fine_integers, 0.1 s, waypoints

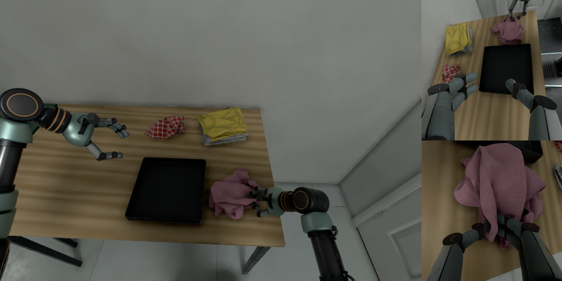R 444 -157 830, 36 46 -81, 93 -7 37, 0, tips 0 -8 142, 12 10 145, -12 10 145. L 517 271 1072, 21 -57 -79, -97 0 -26, 49, tips 0 34 146, 12 -33 147, -12 -33 147. Base. Head 0 49. Camera 131 1 1529, 66 0 -75, 0 -100 0
44431,-15662,83029,-20495,-20917,-9385,23,0,-758,14244,1151,959,14494,-1151,991,14508,51668,27148,107172,18675,-20348,8753,4916,0,3373,14576,1151,-3253,14668,-1151,-3252,14683,0,0,0,-14,8513

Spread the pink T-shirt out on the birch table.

44431,-15662,86029,-20254,-19600,-10239,0,0,1199,13140,1151,-694,13745,-1151,-750,13701,51702,27081,107189,18682,-20360,8747,4858,0,3333,14581,1151,-3259,14671,-1151,-3219,14686,13,-7,-3,-14,8627
